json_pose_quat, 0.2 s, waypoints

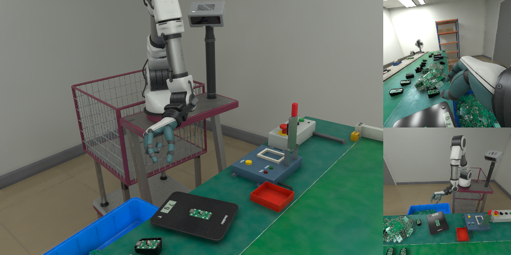R 709 -410 177, 64 -35 -68, -21 -93 29, 15, tips 15 25 125, 15 68 126, 6 43 75, -10 40 66. Camera 1459 -877 646, -73 56 -40, 63 78 -5
{"arm": {"position": [0.709, -0.410, 0.177], "rotation": [0.177, 0.915, -0.042, 0.360], "gripper": 0.015, "thumb": [0.015, 0.025, 0.125], "index": [0.015, 0.068, 0.126], "middle": [0.006, 0.043, 0.075], "ring": [-0.010, 0.040, 0.066]}}

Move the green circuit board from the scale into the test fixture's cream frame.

{"arm": {"position": [0.752, -0.394, 0.134], "rotation": [0.085, 0.947, 0.073, 0.301], "index": [0.016, 0.068, 0.126]}}
